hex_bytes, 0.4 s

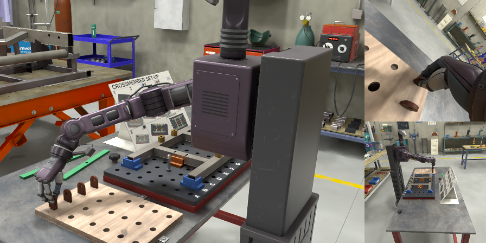R -349 555 980, 0 100 0, -54 0 -84, 1, tips 13 32 105, 20 46 106, 5 46 106, -8 34 53, -17 33 48. Base. Camera 588, 1 31 95, 100 -3 0

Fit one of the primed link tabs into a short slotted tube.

7FD80768E800800800FFF8008008008008008008008008008027FE7DD7FD8007F0800800800
